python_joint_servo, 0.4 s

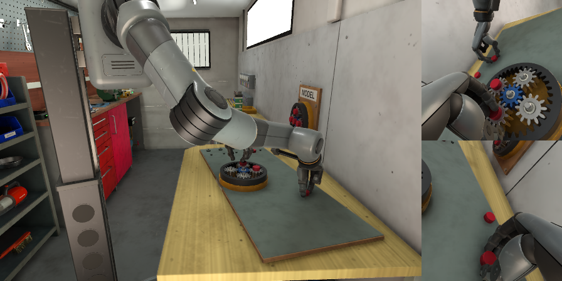R joints 11 48 -34 89 53 -38 -8, 552 -298 880, 0 0 -100, 87 50 0, 19, tips 16 27 123, 25 63 125, 6 62 124, -13 42 57. L joints 44 37 -88 106 13 -44 55, 431 -68 933, 2 -2 -100, -65 76 -3, 24, tips 17 -25 124, 25 -64 123, 6 -65 123, -13 -40 66. Torso joints 843. Base. Camera -20 -846 1278, 38 88 -29, 92 -40 -2
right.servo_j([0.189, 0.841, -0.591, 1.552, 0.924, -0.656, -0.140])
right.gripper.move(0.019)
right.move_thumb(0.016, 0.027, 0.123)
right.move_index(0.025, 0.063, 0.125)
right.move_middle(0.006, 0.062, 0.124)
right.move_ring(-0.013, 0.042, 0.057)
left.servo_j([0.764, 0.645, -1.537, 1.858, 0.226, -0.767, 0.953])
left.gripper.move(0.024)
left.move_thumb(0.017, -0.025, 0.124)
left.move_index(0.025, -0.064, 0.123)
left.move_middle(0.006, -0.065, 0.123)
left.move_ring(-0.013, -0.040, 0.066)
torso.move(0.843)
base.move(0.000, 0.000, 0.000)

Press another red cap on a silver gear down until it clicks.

right.servo_j([0.191, 0.841, -0.590, 1.550, 0.925, -0.656, -0.142])
right.gripper.move(0.004)
right.move_thumb(0.018, 0.044, 0.119)
right.move_index(0.024, 0.054, 0.122)
right.move_middle(0.006, 0.054, 0.121)
right.move_ring(-0.013, 0.041, 0.058)
left.servo_j([0.790, 0.660, -1.537, 1.896, 0.285, -0.809, 0.936])
left.gripper.move(0.034)
left.move_index(0.026, -0.076, 0.127)
left.move_middle(0.006, -0.075, 0.127)
torso.move(0.842)
